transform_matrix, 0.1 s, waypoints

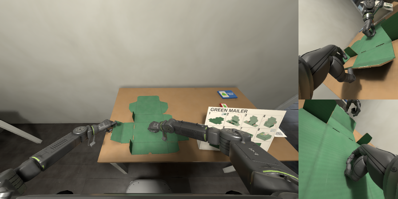R 466 -18 -2, 6 12 -99, 41 90 14, 0, tips 12 31 87, 17 39 89, 5 38 53, -8 36 47, -19 35 43. L 466 248 56, 31 -40 -87, -53 69 -50, 20, tips 13 -18 88, 14 -63 91, 5 -37 63, -9 -34 56, -18 -33 50. Base. Head 0 47. Camera 128 2 710, 68 0 -73, 0 -100 0
right matrix: -0.909 0.412 0.064 0.466 0.417 0.900 0.123 -0.018 -0.007 0.138 -0.990 -0.002; gripper: 0.000; thumb: 0.012 0.031 0.087; index: 0.017 0.039 0.089; middle: 0.005 0.038 0.053; ring: -0.008 0.036 0.047; little: -0.019 0.035 0.043
left matrix: -0.792 -0.527 0.308 0.466 -0.610 0.686 -0.396 0.248 -0.003 -0.502 -0.865 0.056; gripper: 0.020; thumb: 0.013 -0.018 0.088; index: 0.014 -0.063 0.091; middle: 0.005 -0.037 0.063; ring: -0.009 -0.034 0.056; little: -0.018 -0.033 0.050
base: 0.000 0.000 0.000
head: 0.001 0.820

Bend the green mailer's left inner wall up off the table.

right matrix: -0.908 0.415 0.063 0.463 0.420 0.899 0.124 -0.017 -0.005 0.139 -0.990 -0.013; thumb: 0.017 0.046 0.079; index: 0.020 0.024 0.077; middle: 0.005 0.037 0.055; little: -0.018 0.035 0.043
left matrix: -0.789 -0.527 0.315 0.467 -0.614 0.678 -0.403 0.267 -0.001 -0.512 -0.859 0.036; gripper: 0.017; thumb: 0.020 -0.021 0.087
